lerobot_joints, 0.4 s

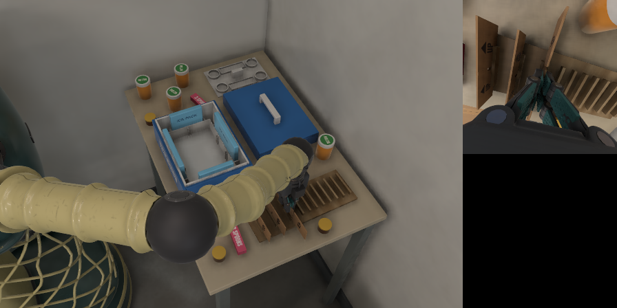R joints 122 50 32 95 -69 -58 -57, 763 -443 48, 0 0 -100, 100 -9 0, 2. Torso joints 596. Base. Camera 278 -939 1161, 31 52 -79, 86 -51 0
{"j1.pos": 122.3, "j2.pos": 49.8, "j3.pos": 31.6, "j4.pos": 94.7, "j5.pos": -69.3, "j6.pos": -58.1, "j7.pos": -56.8, "grip.pos": 2, "t1.pos": 595.8, "forward.pos": 0.0, "left.pos": 0.0, "turn_left.pos": 0.0}

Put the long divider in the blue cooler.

{"j1.pos": 123.2, "j2.pos": 49.9, "j3.pos": 31.5, "j4.pos": 94.9, "j5.pos": -69.0, "j6.pos": -58.7, "j7.pos": -57.0, "grip.pos": 0, "t1.pos": 595.9, "forward.pos": 0.0, "left.pos": 0.0, "turn_left.pos": 0.0}
